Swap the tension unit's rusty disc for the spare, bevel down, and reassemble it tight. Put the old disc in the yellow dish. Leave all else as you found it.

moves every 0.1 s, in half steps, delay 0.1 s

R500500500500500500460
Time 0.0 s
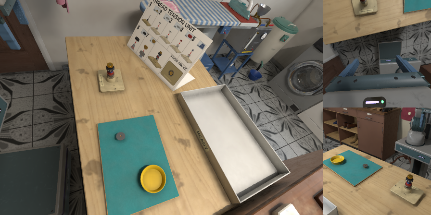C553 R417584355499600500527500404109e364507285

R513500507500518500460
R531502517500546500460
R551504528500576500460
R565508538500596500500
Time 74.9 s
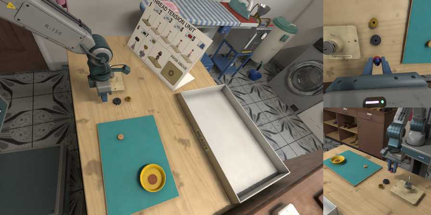C553 R472634349500600500538500407024e408523311

R501416551
R499434576
R498458596
R499476604
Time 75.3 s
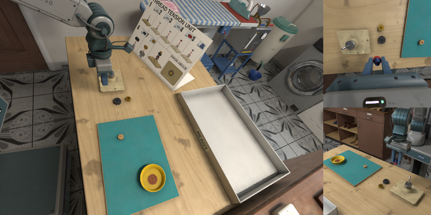C553 R472618361500600500538500407024e406523314

R499490602
R499498592
R500514564
R500528537500500498500
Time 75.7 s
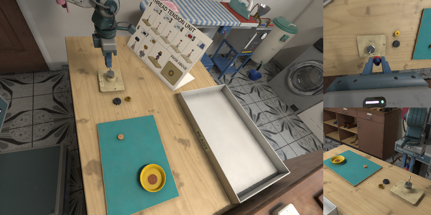C553 R471616380500600500538500407024e410530324

R501524515
hold
hold
hold
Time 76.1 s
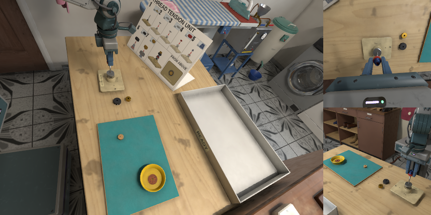C553 R471620383500600500538500407024e410531326

hold
hold
R500508500
R500514500
R500518500
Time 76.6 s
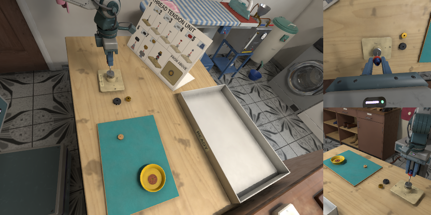C553 R472621383500600500538500407024e411532326

R500514500
hold
hold
R500500498
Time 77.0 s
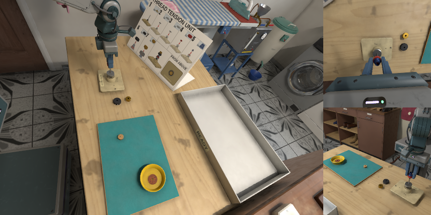C553 R472623383500600500538500407024e411532326

hold
hold
R500514500
R500530500
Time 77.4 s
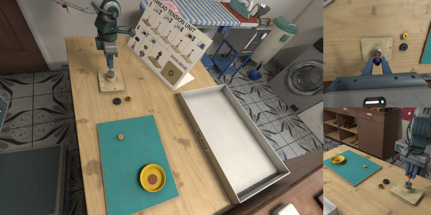C553 R472625383500600500538500407024e411532326

R500544500
R500544500
R500540500
R500532500
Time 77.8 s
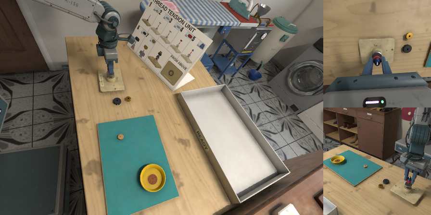C553 R472633383500600500538500407024e413535328

R500518500
R500506500
hold
hold
R500502500500500500529
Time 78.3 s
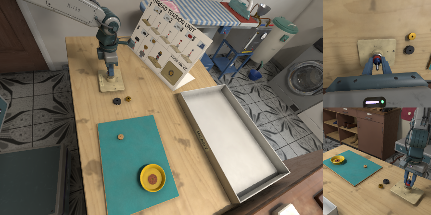C553 R472635383500600500538500407024e414536329

hold
hold
hold
R500484500
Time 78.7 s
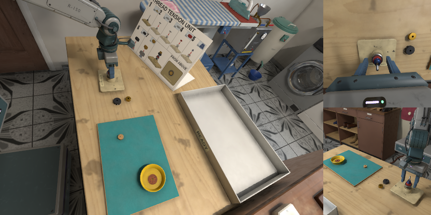C553 R472635383500600500538500407053e414536329

R500460500
R500436500
R500424500
R506432483
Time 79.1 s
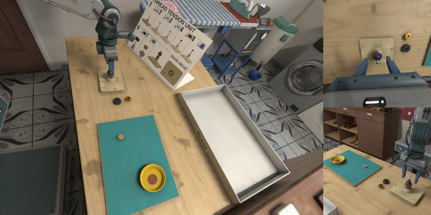C553 R472625383500600500538500407053e411533326

R519452455
R532478425
R540502407
R541526401
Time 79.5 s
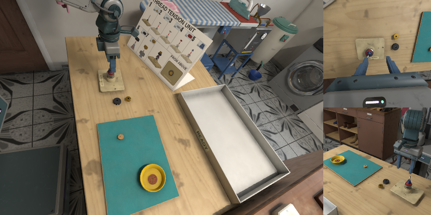C553 R477619371500600500538500407053e411528319

R540548405
R532570423
R522588450
R510588476
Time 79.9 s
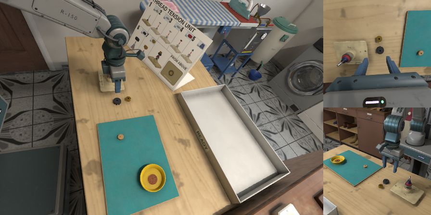C553 R484631355500600500538500407053e416530315

R504572493
R500546498
R500522500
hold
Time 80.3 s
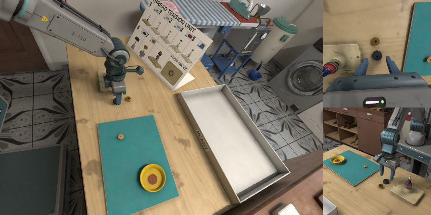C553 R484642354500600500538500407053e420534316

hold
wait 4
R500516500
R500534500
R500542500500500502500
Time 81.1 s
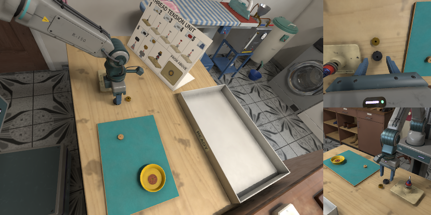C553 R484644354500600500538500407053e421535317

R500534500
R502518500
hold
hold
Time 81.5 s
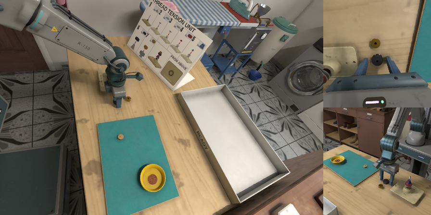C553 R484650354500600500538500407053e423537318

hold
R500500498500500500477
hold
hold
hold
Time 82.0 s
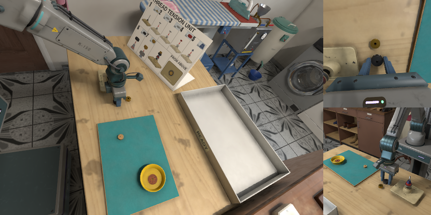C553 R484650354500600500538500407035e423537318

R498486500
R498462500
R500436500
R500422500
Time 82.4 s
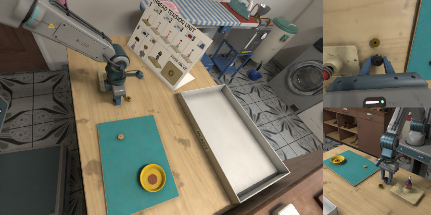C553 R484643354500600500538500407035e421534317

R499412504
R495406511
R487410530
R476422552
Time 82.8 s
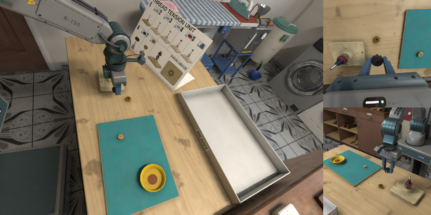C553 R483625356500600500538500407035e415528314

R467442574500500500500
R461462588
R461480591
R463492588
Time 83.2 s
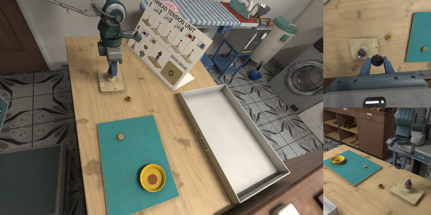C553 R476616373500600500538500407035e411528320

R472506569
R482522543
R491528521
hold
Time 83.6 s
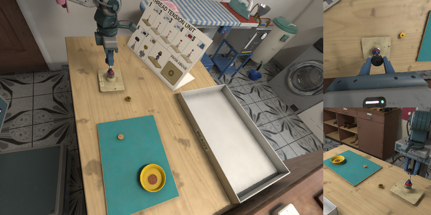C553 R471620383500600500538500407035e411531325

R500504502
hold
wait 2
R500506498
R502514498
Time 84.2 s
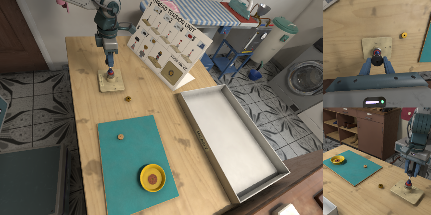C553 R471620383500600500538500407035e411532325

R502518500
R500516500
hold
hold
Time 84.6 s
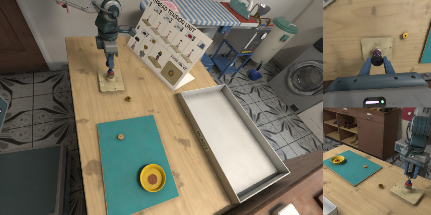C553 R472623383500600500538500407035e411532326

hold
R500512500
R500522500
R500528500
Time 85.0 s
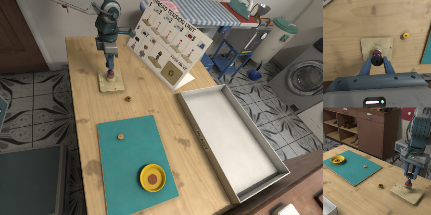C553 R472626383500600500538500407035e412533326

R500524500
R500514500
R500506500
hold
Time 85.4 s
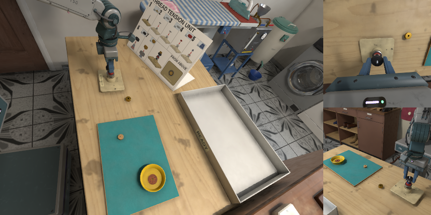C553 R472629383500600500538500407035e413534327

hold
R500502500500500500510
R500502500500500500509
hold
hold
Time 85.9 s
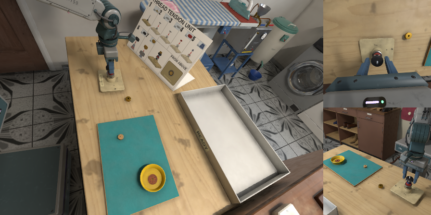C553 R472629383500600500538500407044e413534327

R500486500
R500462500
R506444493
R516440483
R535458465
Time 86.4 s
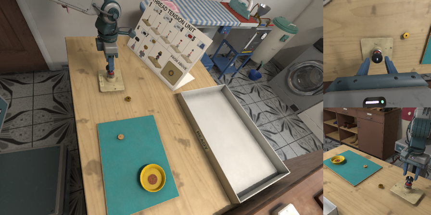C553 R472621382500600500538500407044e411532325

R556486443
R572510428
R577522423
R571534430
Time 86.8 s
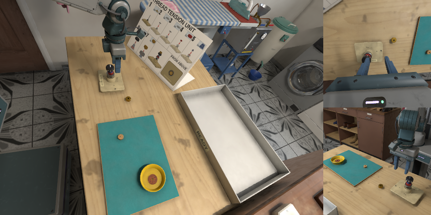C553 R484619371500600500538500407044e417533320

R561552438
R546572453
R529584472
R513580487
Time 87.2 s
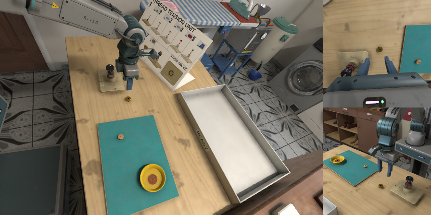C553 R495631360499600500538500407044e425539318

R505566495
R500540498
R500520500
hold
